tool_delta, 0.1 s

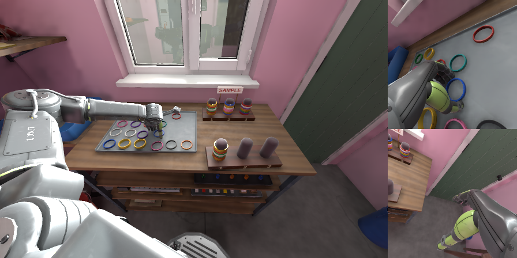R 521 155 163, 0 100 0, 39 0 92, 96, tips 15 -12 123, 21 106 124, 4 106 125, -13 107 122, -28 104 102. L -191 492 502, 0 100 -1, 46 0 -89, 58, tips 15 -10 125, 21 -83 125, 4 -82 125, -12 -82 121, -28 -79 109. Base. Head 23 43. Camera 510, 0 68 73, 100 0 0

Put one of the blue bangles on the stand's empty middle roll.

R500500500 L500500501499500500482t500496500i500504500m500505500r500505500l500506500 B500500500
